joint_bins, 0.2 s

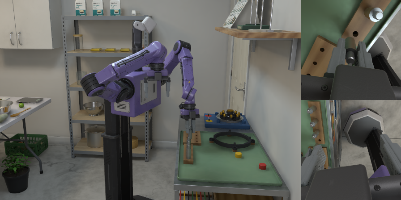R joints 152 73 67 120 65 147 -135, 345 -296 358, 0 0 -100, -81 -59 0, 94. L joints 141 -10 41 103 -20 -39 26, 430 -60 109, 12 -13 -98, -72 -69 0, 21. Torso joints 757. Base. Camera 1026 -1559 705, -48 84 -25, 87 49 0

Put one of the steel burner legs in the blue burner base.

128 128 128 128 128 128 128 255 138 146 116 145 127 132 124 0 128 128 128 128
